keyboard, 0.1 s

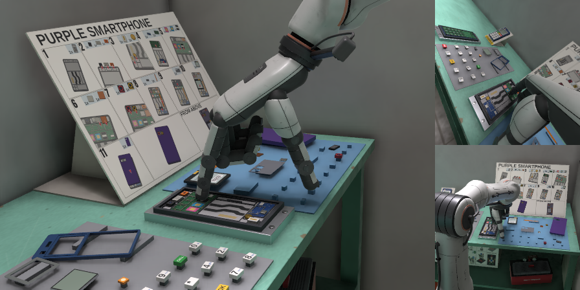R 42 295 731, 5 100 0, -100 5 0, 99, tips 22 -16 175, 22 149 176, 9 62 105, -14 57 94, -30 55 85. Base. Camera 1098, -2 30 95, 100 5 0

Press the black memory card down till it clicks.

> w1 q1 x1
